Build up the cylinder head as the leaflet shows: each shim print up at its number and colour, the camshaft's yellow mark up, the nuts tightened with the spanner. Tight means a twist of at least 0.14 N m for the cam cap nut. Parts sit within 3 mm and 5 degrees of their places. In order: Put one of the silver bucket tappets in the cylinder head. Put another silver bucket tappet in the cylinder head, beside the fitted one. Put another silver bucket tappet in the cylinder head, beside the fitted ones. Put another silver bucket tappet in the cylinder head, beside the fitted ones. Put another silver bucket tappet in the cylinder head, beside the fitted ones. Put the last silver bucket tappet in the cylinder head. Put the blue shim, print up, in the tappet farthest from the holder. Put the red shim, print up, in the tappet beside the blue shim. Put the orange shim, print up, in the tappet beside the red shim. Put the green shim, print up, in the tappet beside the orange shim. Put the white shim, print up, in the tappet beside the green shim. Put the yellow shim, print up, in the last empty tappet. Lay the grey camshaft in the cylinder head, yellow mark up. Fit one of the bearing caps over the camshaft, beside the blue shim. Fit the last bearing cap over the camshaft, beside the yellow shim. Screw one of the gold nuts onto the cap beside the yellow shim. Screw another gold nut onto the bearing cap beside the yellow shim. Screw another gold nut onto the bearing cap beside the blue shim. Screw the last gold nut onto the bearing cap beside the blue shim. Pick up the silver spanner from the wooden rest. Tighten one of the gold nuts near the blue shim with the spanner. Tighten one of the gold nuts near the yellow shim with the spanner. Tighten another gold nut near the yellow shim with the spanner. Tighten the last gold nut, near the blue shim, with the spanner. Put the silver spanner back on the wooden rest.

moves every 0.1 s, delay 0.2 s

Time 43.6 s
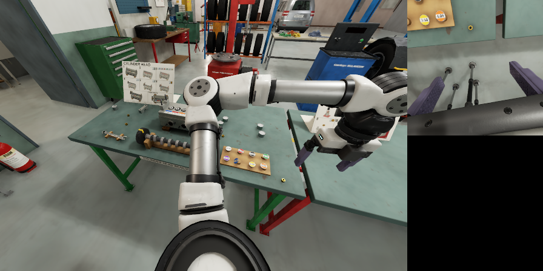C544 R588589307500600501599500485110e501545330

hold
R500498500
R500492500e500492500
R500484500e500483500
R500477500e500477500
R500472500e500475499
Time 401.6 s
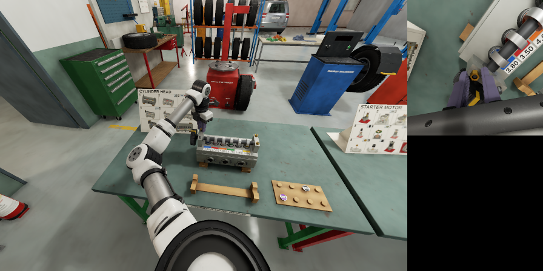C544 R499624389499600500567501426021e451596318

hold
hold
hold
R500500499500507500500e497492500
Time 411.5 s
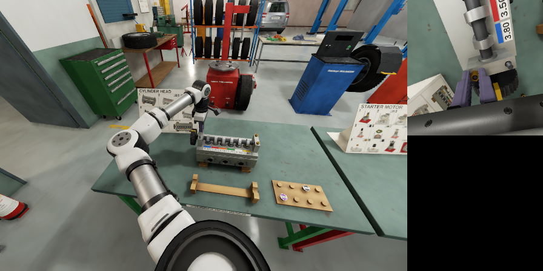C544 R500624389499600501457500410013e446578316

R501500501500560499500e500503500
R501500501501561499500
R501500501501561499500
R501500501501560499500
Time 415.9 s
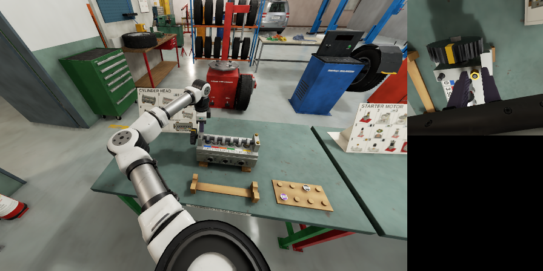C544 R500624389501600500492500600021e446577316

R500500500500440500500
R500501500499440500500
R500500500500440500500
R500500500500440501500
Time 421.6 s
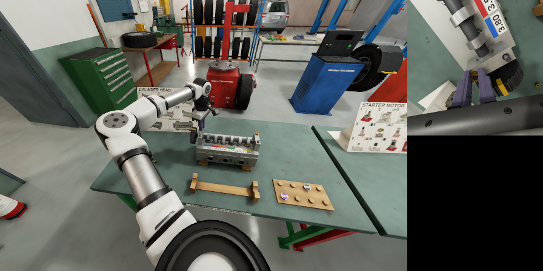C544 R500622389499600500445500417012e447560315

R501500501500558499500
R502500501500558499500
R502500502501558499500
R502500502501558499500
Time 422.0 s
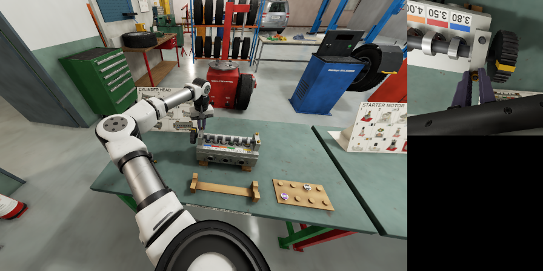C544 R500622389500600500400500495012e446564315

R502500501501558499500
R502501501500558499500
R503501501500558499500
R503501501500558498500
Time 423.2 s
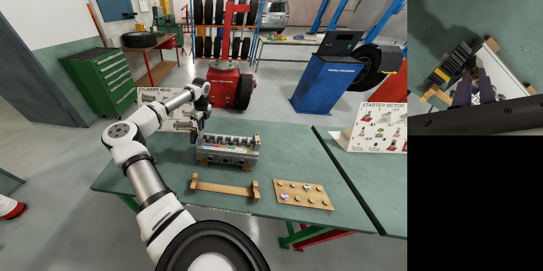C544 R499622389499600499577501564012e446570316

R502501499499558499500
R502501499499558499500
R502501499500547499500
R502501500500525499500
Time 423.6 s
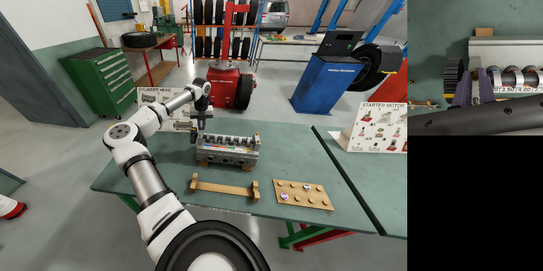C544 R499622389499600499599501486012e446571316

R502501500500508500500
hold
hold
R502501499500500500510
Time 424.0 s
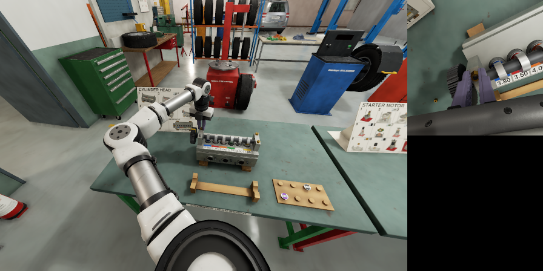C544 R500622389499600500593501464012e446571316

R502501499500500499509
hold
R501500500
hold
hold
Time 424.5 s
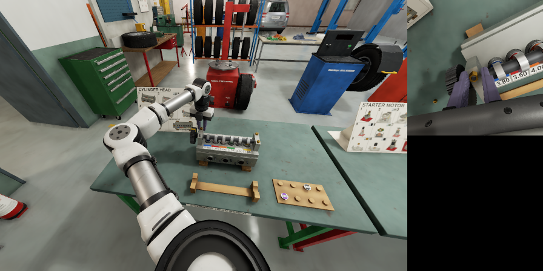C544 R500622389499600499593500464021e446572316

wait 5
R501501500
hold
hold
hold
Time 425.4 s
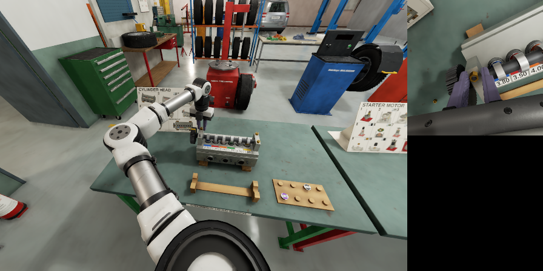C544 R500623389500600499593500464021e446572316

R499493499500499500500
R498486499500497500511
R494480498500491501500
R489480496499484501500
R482484493500475500500
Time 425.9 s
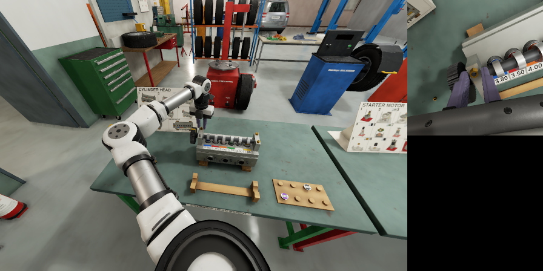C544 R499618388499600499595501470021e446569316

R477491491500469500500e485498486
R475496491500465500500
R475499491499464500500
R475500490500464500500
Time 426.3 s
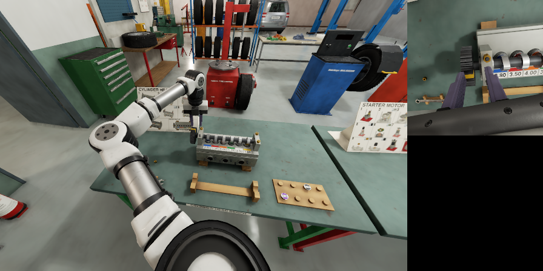C544 R491613385499600499599501511032e441567311

R475501490500464500500
R474504490500464500500
R474508490499464500500
R474514490499464500500
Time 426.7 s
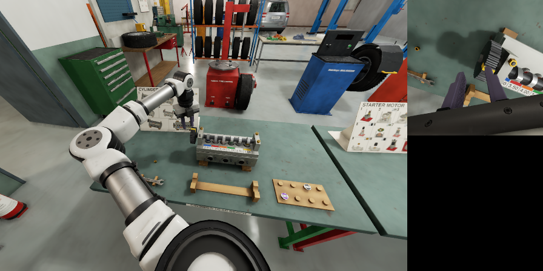C544 R481613382500600499584500554032e436566305

R475519490500464500500
R474523490500464500500
R474524490500464500500
R475524491499464500500
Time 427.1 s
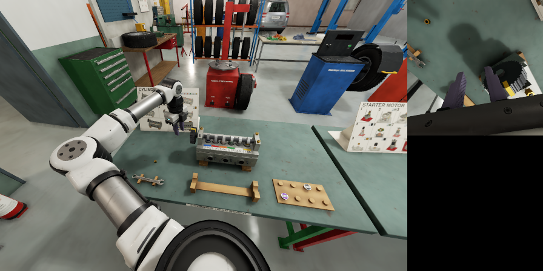C544 R469621377501600499540500592032e428568296

R475525491499464501500
R474525490500464501500
R474525490500464500500
R474524490500464500500e490514482
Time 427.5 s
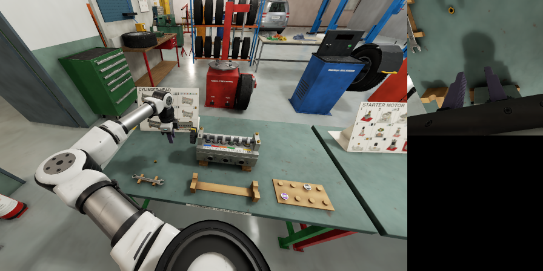C544 R458631373501600499489501599032e424572289

R475524491500464500500
R475524490500463500500
R474524490500463500500
R474524490500464500500
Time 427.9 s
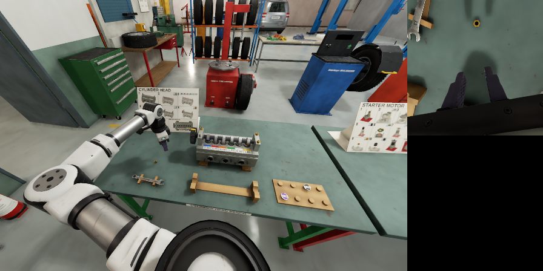C544 R448642370501600500440501580032e420578282

R474525490500465501500
R476524491499466501500
R478523492500468500500
R483518494500475500500
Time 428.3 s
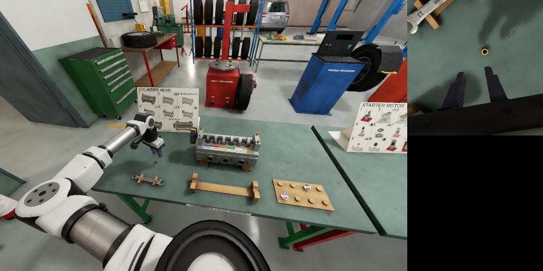C544 R437652366501600500408501540032e418582277

R488514495500483500500
R494507498500492500500
hold
hold
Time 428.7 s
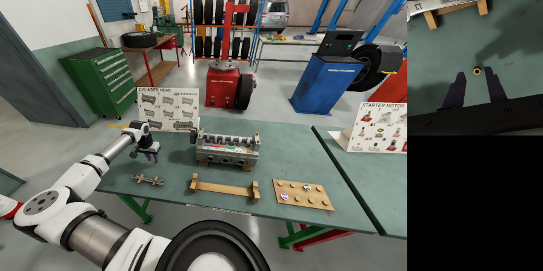C544 R432658364501600500401501514032e417585274

hold
R500502501500494501494
R501504502500487501500
R501505503499480501500
R501506504499476501500e502506504
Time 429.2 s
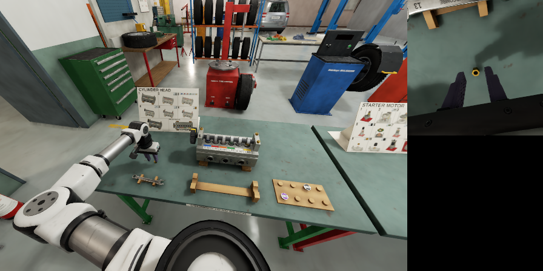C544 R431658364501600501401501511032e417585274

R501508504500476501500
R501510503500479500500
R501511502500486500500
R500511501500492500500
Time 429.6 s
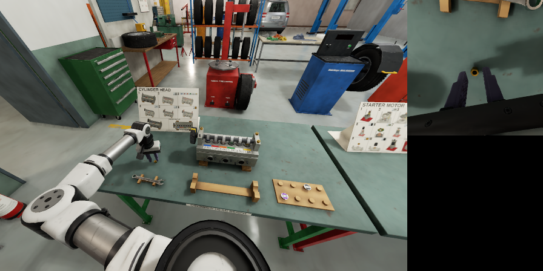C544 R432660365500600500402500480026e418587276

R500509501
R500507501
R501504500
hold
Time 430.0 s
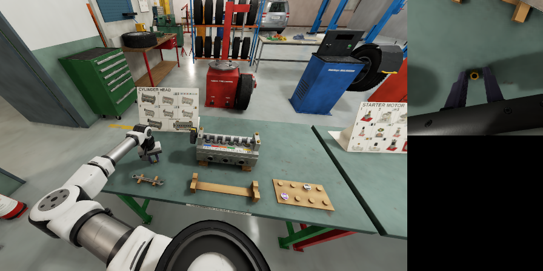C544 R432665366500600500406500466026e419589277

R500500500
hold
R500500500500500500474
R500500500
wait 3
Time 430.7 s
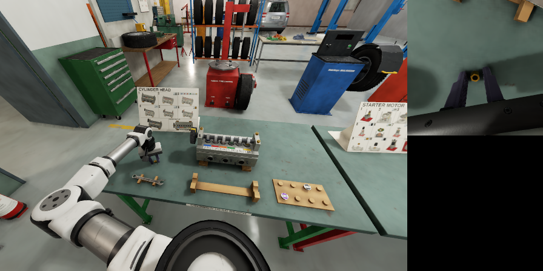C544 R432666366500600500406500466026e419590277

hold
R500499500
R500493500
R501486500
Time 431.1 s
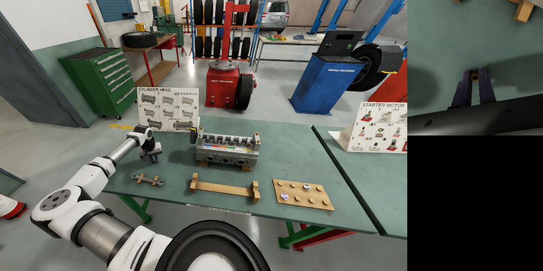C544 R432666366500600500406500466012e419590277

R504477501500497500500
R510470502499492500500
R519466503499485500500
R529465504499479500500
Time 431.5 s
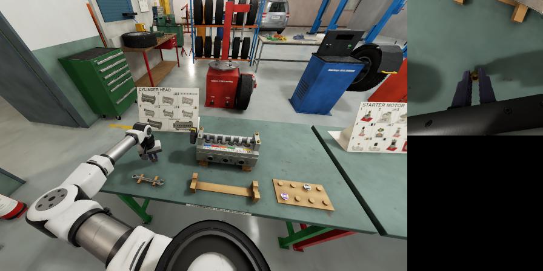C544 R433660366500600500406500465012e418587277

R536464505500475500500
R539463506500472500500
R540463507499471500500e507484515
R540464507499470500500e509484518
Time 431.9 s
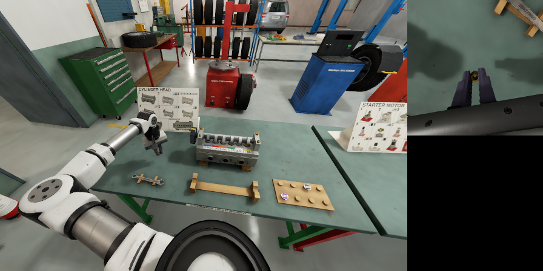C544 R444646367499600500420499440012e419579280

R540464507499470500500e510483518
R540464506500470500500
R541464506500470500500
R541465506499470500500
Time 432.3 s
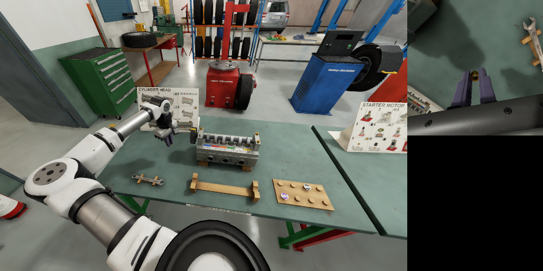C544 R462629370500600499457499410013e424570289

R542470507499469500500
R543477507500468500500
R544487507500468500500
R542494507500469500500
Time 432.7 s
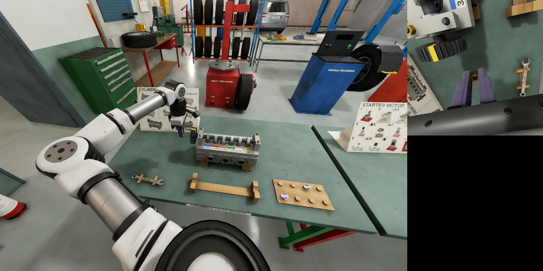C544 R480615373500600499499499400012e431561298

R534499506500475500500
R524501504500482500500
R512502502500490499500
hold
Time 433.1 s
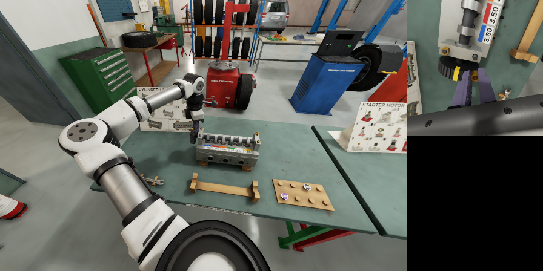C544 R494613375500600499535499406012e437558304

hold
hold
R500503499501496501500e499495500
R499507499501491501500
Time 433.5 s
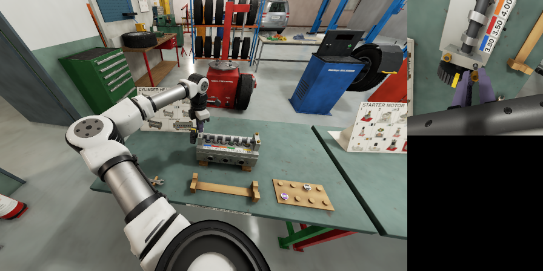C544 R498613375501600499543499410012e439558306

R499509499501488501500
R499509499500489501500
R500506500500493501500
R501505500
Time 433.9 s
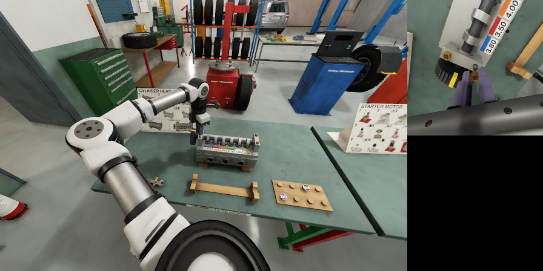C544 R497618375500600500553500415012e438559306

R500505500
R500506500
R500507500
R500507500
